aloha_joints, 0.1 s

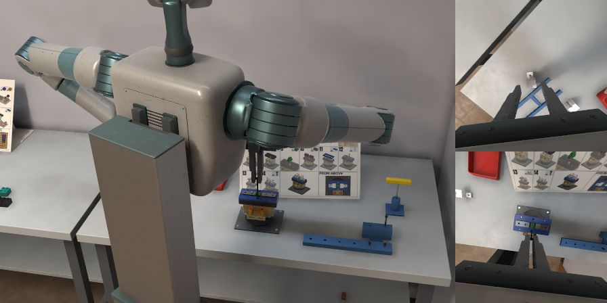R joints 66 15 -94 128 -115 97 89, 359 5 1039, 1 0 -100, 40 -92 0, 8. L joints 64 85 -126 134 36 -52 -33, 228 437 914, 0 0 -100, 98 -21 0, 52. Torso joints 930. Base. Camera -837 -801 2019, 68 52 -52, 59 -81 -4
[1.114, 1.482, -2.195, 2.337, 0.635, -0.914, -0.572, 0.41, 1.157, 0.264, -1.634, 2.236, -2.002, 1.685, 1.550, 0.06, 0.930, 0.000, 0.000, 0.000]

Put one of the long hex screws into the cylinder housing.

[1.118, 1.482, -2.192, 2.337, 0.644, -0.917, -0.577, 0.41, 1.111, 0.275, -1.677, 2.193, -2.068, 1.646, 1.513, 0.00, 0.928, 0.000, 0.000, 0.000]
